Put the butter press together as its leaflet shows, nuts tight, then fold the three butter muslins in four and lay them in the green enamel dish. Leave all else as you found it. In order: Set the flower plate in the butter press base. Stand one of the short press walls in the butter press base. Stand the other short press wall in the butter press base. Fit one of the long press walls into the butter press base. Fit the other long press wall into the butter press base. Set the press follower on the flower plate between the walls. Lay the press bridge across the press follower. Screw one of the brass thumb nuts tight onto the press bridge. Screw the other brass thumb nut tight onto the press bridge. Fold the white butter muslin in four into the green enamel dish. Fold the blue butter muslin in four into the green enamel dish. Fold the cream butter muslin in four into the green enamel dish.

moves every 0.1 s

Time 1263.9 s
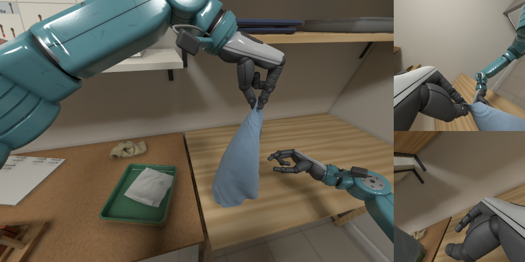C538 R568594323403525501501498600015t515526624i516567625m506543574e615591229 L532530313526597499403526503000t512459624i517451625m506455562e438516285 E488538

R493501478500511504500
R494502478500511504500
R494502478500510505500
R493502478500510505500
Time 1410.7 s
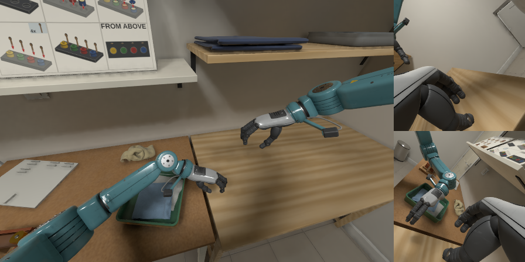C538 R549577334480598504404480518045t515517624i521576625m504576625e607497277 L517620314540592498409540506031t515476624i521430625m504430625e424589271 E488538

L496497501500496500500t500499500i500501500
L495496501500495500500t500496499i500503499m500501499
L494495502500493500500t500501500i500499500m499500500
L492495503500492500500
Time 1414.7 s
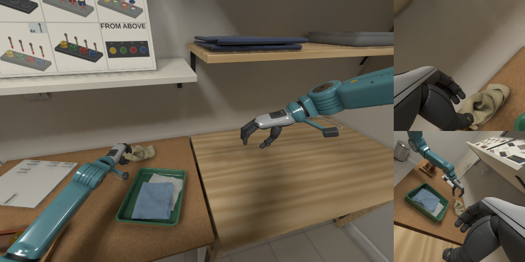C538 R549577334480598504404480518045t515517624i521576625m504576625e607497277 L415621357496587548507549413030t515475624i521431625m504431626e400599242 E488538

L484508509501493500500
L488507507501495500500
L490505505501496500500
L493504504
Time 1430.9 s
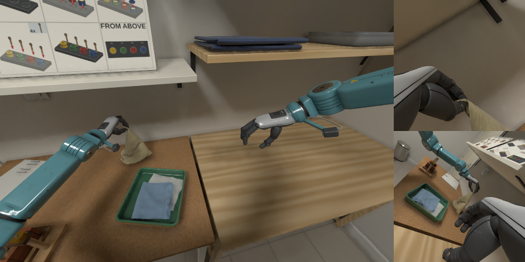C538 R549577334480598504404480518045t515517624i521576625m504576625e607497277 L414594374512576564508564423001t514451621i521441625m504428625e392583255 E488538

hold
hold
hold
hold
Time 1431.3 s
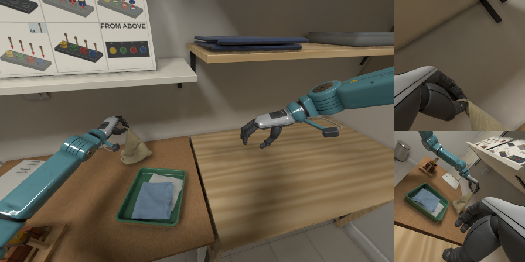C538 R549577334480598504404480518045t515517624i521576625m504576625e607497277 L414594374512576564508564423001t514451621i521441625m504428625e392583255 E488538

hold
hold
hold
hold
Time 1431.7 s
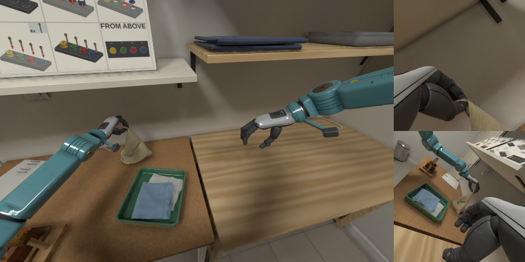C538 R549577334480598504404480518045t515517624i521576625m504576625e607497277 L414594374512576564508564423001t514451621i521441625m504428625e392583255 E488538

hold
hold
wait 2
Lt504490495i499508497
Lt502510504i500498501m500504501
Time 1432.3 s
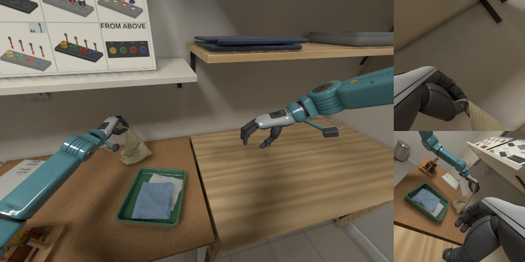C538 R549577334480598504404480518045t515517624i521576625m504576625e607497277 L414594374512576564508564423002t513451621i521441625m504428625e392583255 E488538

hold
Lt502509503m500505500
Lm500506500
Lm500506500
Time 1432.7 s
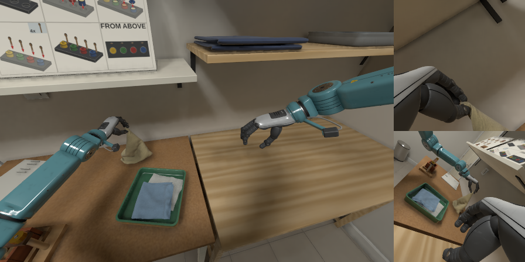C538 R549577334480598504404480518045t515517624i521576625m504576625e607497277 L414594374512576564508564423009t515460624i521439626m504434626e392583255 E488538

Lm500506500
Lt500501500m500506500
Lm500506500
Lm500506500
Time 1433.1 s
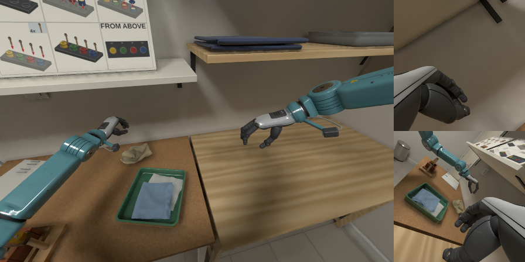C538 R549577334480598504404480518045t515517624i521576625m504576625e607497277 L414594374512576564508564423006t515461624i521439626m504442626e392583255 E488538

Lm500506499
Lt500501500m500506499
Lt500499500i500502500m500501500
Lt501488496i499509497m500503498
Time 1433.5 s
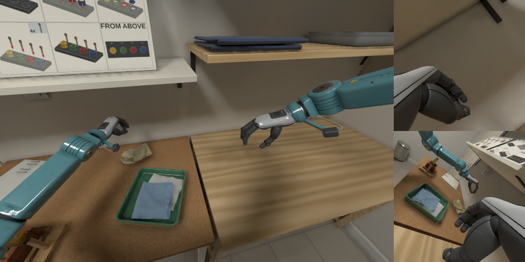C538 R549577334480598504404480518045t515517624i521576625m504576625e607497277 L414594374512576564508564423002t515461624i521440626m504447625e392583255 E488538

Lt500498500i500503500m500502500
Lt500498500i500504500
L500502499t500512502i500494501m500491501
L500505498t500516501i500489500m500488500
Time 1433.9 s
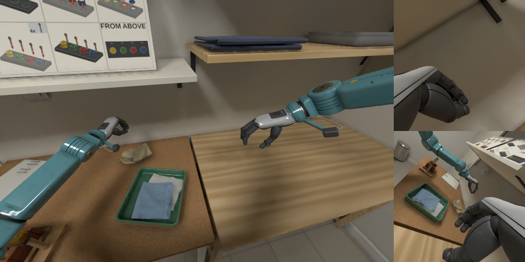C538 R549577334480598504404480518045t515517624i521576625m504576625e607497277 L414594374512576564508564423004t515462624i521442625m504444625e392583255 E488538

L501508497t500520500i500484500m500484500
L502512495t500516500i500485500m500484500
L503516494i500491500m500488500
L503519493501500500500
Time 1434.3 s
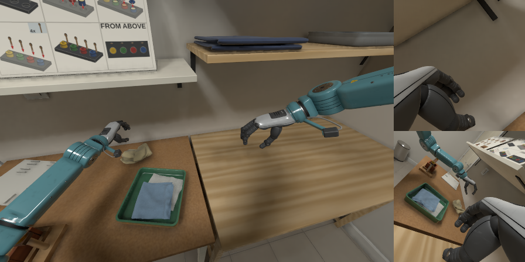C538 R549577334480598504404480518045t515517624i521576625m504576625e607497277 L415600372512576564508564423039t515480625i521426625m504426625e393586253 E488538

L503521492
L502523492
L502522494
L502523495
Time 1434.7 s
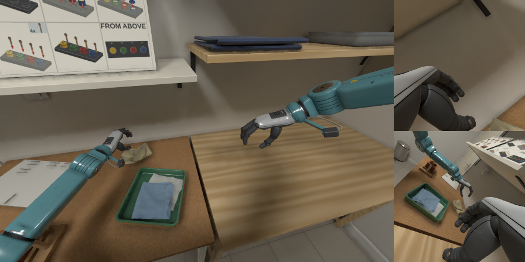C538 R549577334480598504404480518045t515517624i521576625m504576625e607497277 L416609369512575565508564424041t515481625i521425625m504425625e396592249 E488538

L502522495501499500500
L501523495
L501523496
L500523497
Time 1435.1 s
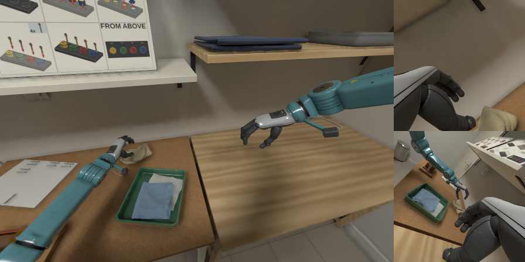C538 R549577334480598504404480518045t515517624i521576625m504576625e607497277 L416619367511575566509565424041t515481625i521425625m504425625e400597246 E488538

L501523497501500501500
L501524497
L500523498501500500500
L500523499
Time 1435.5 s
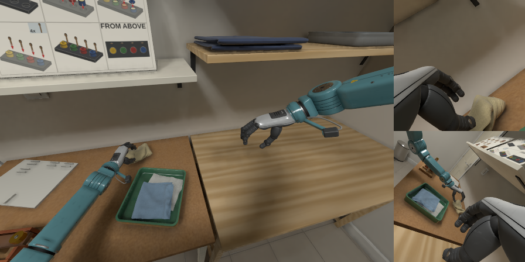C538 R549577334480598504404480518045t515517624i521576625m504576625e607497277 L416629366511574566508566425041t515481625i521425625m504425625e405600245 E488538

L500522500
L500519501
L500514502
L500510503
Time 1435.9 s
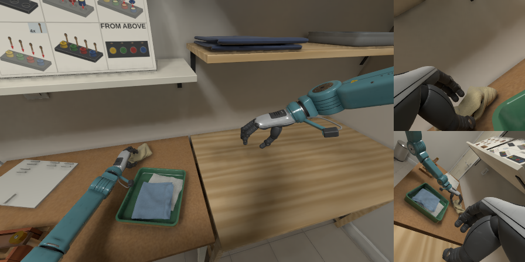C538 R549577334480598504404480518045t515517624i521576625m504576625e607497277 L416636366511574567508566425041t515481625i521425625m504425625e409602246 E488538

L500506502
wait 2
L500500500
hold
L500500501500500499500t500503500i500497500m500497500
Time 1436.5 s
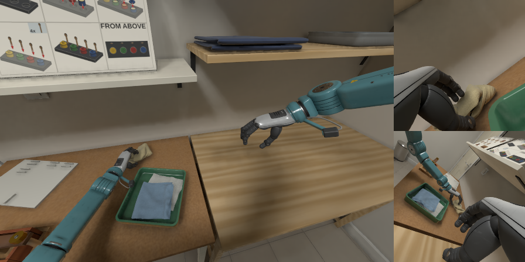C538 R549577334480598504404480518045t515517624i521576625m504576625e607497277 L416638367511574567508566425041t515481625i521425625m504425625e410602247 E488538

L501500502501500498500
L501501503501501497500i500497500
L501502504502501495500
L500501505502501494500
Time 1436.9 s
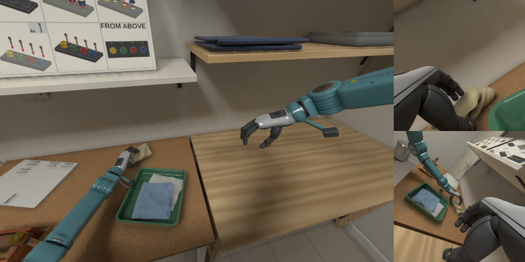C538 R549577334480598504404480518045t515517624i521576625m504576625e607497277 L417638368516571568512567427047t515484625i521422625m504422625e410601249 E488538

L501501506502501494500
L500500506501501496500
L500500506
L500500506
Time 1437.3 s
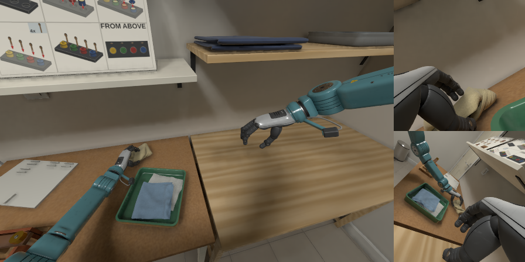C538 R549577334480598504404480518045t515517624i521576625m504576625e607497277 L417638371520570569514567427047t515484625i521422625m504422625e410599253 E488538

L501501506
L500500506
L499501504
L499500502
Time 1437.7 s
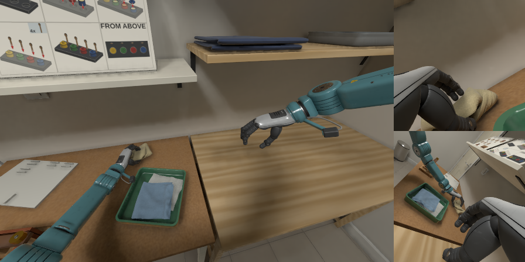C538 R549577334480598504404480518045t515517624i521576625m504576625e607497277 L417638373520570569514567427047t515484625i521422625m504422625e411597256 E488538

L500500501
hold
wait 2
L500499501
L500498502
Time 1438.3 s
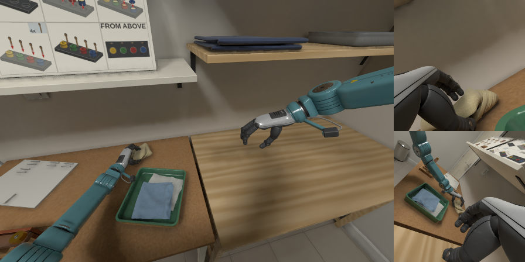C538 R549577334480598504404480518045t515517624i521576625m504576625e607497277 L417638374520570569514567427047t515484625i521422625m504422625e411597256 E488538

L500497503500501500500
L499496503
L498495503
L499495503
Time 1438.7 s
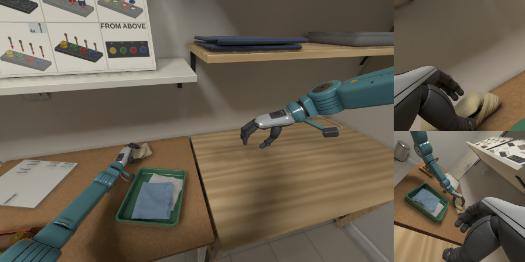C538 R549577334480598504404480518045t515517624i521576625m504576625e607497277 L417636375521570568513567427047t515484625i521422625m504422625e411596257 E488538

L500494503
L499494503
L499495502
L499495502
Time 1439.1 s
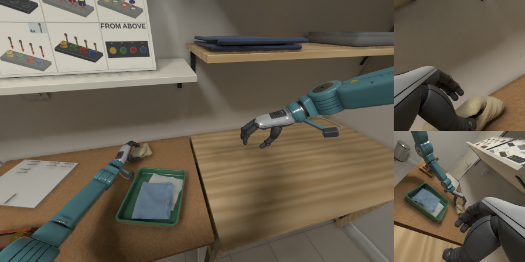C538 R549577334480598504404480518045t515517624i521576625m504576625e607497277 L417634376521570568513567427047t515484625i521422625m504422625e410595258 E488538

L499495502
hold
L500499500
hold
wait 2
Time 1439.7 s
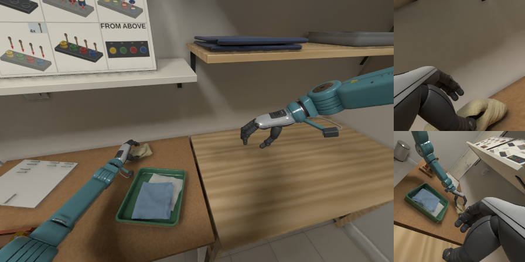C538 R549577334480598504404480518045t515517624i521576625m504576625e607497277 L416633376521570569513567427047t515484625i521422625m504422625e409594258 E488538

Lt500498500
L500500501t500494500i500505500m500505500
L500500502
L500500502t500495500i500505500m500505500
L499501502t500495500i500505500m500505500
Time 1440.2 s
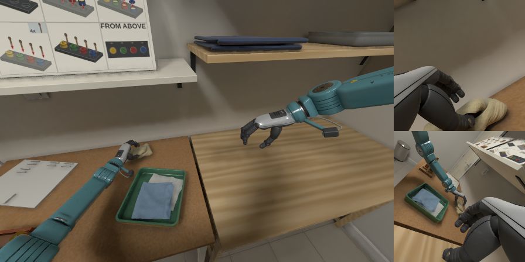C538 R549577334480598504404480518045t515517624i521576625m504576625e607497277 L416633377521570569513567427036t515478625i521427625m504427625e409594259 E488538

Li500505500m500505500
L500500502t500495500i500505500m500505500
Lt500495500i500505500m500505500
Lt500495500i500505500m500505500
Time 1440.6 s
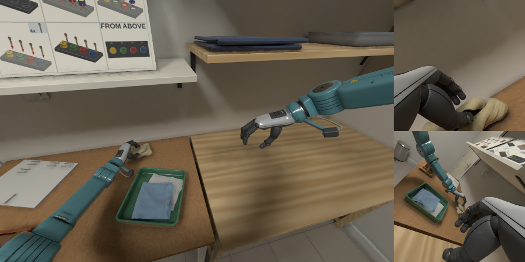C538 R549577334480598504404480518045t515517624i521576625m504576625e607497277 L416633377521570569513567427024t515473625i521433625m504434625e410593260 E488538

Lt500495500i500505500m500505500
Lt500495500i500505500m500505500
Lt500495500i500505500m500505500
Lt500495500i500505500m500505500
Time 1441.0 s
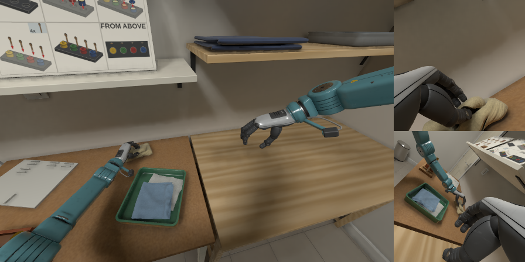C538 R549577334480598504404480518045t515517624i521576625m504576625e607497277 L416633377521570569513567427012t515467625i521440625m504440625e410593260 E488538

Lt500495500i500505500m500505500
Lt500494500i500505500m500505500
Lt500494500i500506500m500505500
Lt500494500i500506500m500505500
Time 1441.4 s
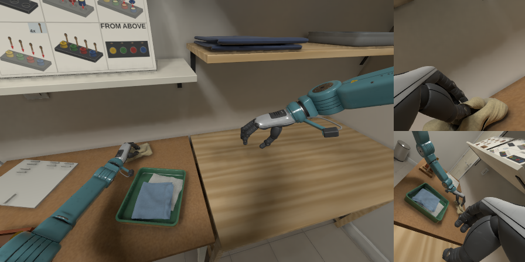C538 R549577334480598504404480518045t515517624i521576625m504576625e607497277 L416633377521570569513567427000t516461625i521445626m504446626e410593260 E488538

Lt500493500i500506500m500505500
Lt500493499i500507498m500506499
Lt500496499i500507498m500507499
Lt501484495i499511496m500506497
Lt502472489i498517493m501509495
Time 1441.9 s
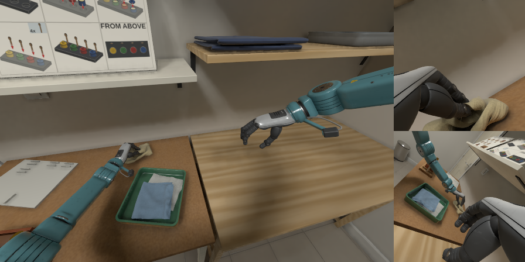C538 R549577334480598504404480518045t515517624i521576625m504576625e607497277 L416633377521570569513567427000t515462626i522449626m504449627e410593260 E488538

Lt504462483i497523489m501512492
Lm501512493
Lt504464483
hold
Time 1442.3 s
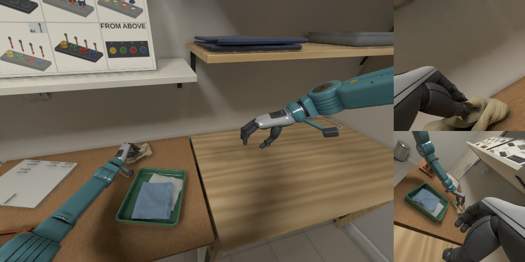C538 R549577334480598504404480518045t515517624i521576625m504576625e607497277 L416633377521570569513567427000t515460626i521449626m504452624e410593260 E488538

hold
hold
R499499502501501502500
R497498506502504504500
R496496510502506507500
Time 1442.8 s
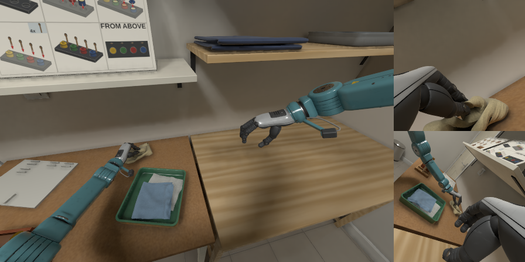C538 R548577335476597506405476521045t515517624i521576625m504576625e609498277 L416633377521570569513567427000t515460626i521449626m504452624e410593260 E488538

R495493514503509510500
R495491517504512513500
R496489520504514515500
R500486524504517517500
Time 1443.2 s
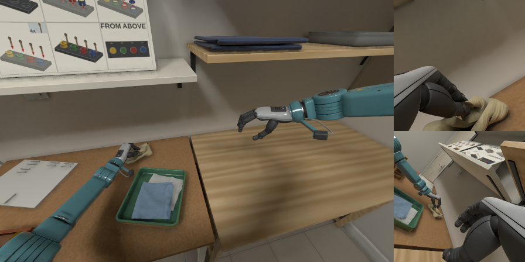C538 R546572344460590517417457535045t515517624i521577625m504576625e616506275 L416633377521570569513567427000t515460626i521449626m504452624e410593260 E488538

R505485527503520518500
R511485527502522520500
R517486527500524521500
R524488527498526521500
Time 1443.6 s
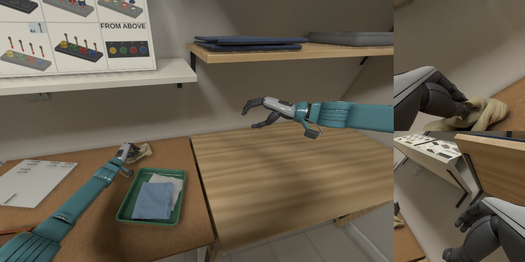C538 R550565356444575534449436558045t515517624i521577625m504576625e625523270 L416633377521570569513567427000t515460626i521449626m504452624e410593260 E488538

R531492524496527522500
R536498520493527522500
R540504516491526522500
R541510510489524522500
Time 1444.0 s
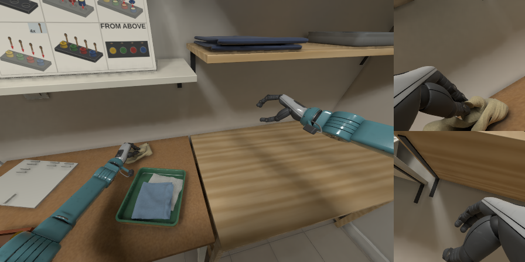C538 R566565365438561549497436576045t515517624i521577625m504576625e631545261 L416633377521570569513567427000t515460626i521449626m504452624e410593260 E488538

R542518504487522522500e498555476
R539522499486520522500e494555474
R534526495486517521500e489552477
R529529492485515520500e486546478
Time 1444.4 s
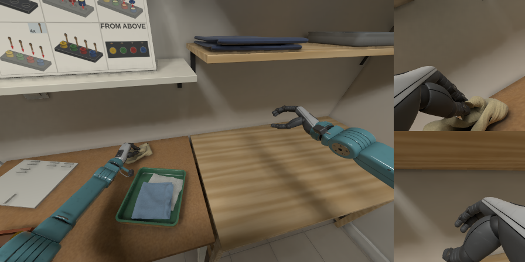C538 R582574364434552555537459583045t515517624i521577625m504576625e629567251 L416633377521570568513567427000t515460626i521449626m504452624e410593260 E488538

R524530489485513518500e484541479
R518528487487510517500e483536481
R514527486488508515500e484531483
R510524487490506513500e485525486
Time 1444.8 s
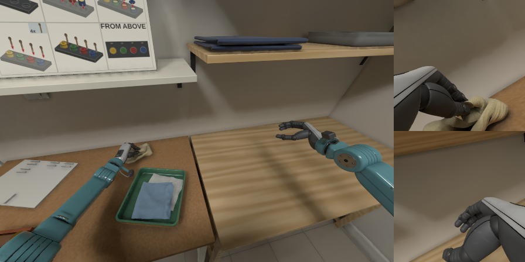C538 R589586359430546555556486582045t515517624i521577625m504576625e622582243 L416633377521570569513567427000t515460626i521449626m504452624e410593260 E488538

R506519488492504511500e487519488
R504514491494503508500e489514492
R502510494495502505500e492510495
R501505497497501503500
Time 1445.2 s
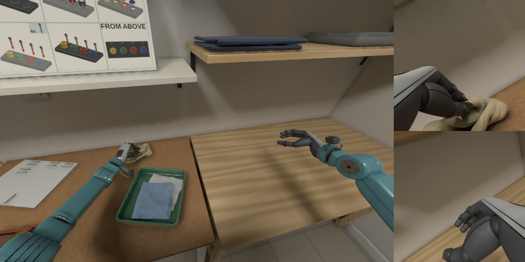C538 R590592355428543554560500580045t515517624i521577625m504576625e617589239 L416633377521570569513567427000t515460626i521449626m504452624e410593260 E488538

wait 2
R500500500
hold
R499500500
hold
R499500500
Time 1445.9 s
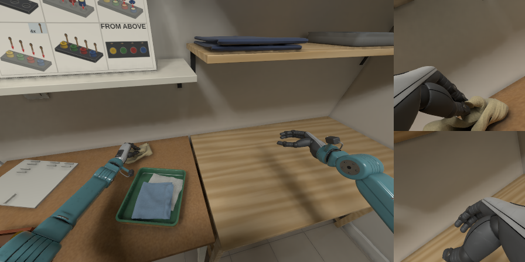C538 R590592355427542554560500580045t515517624i521577625m504576625e617589239 L416633377521570569513567427000t515460626i521449626m504452624e410593260 E488538

hold
hold
L500497500
L500493500
L500489499
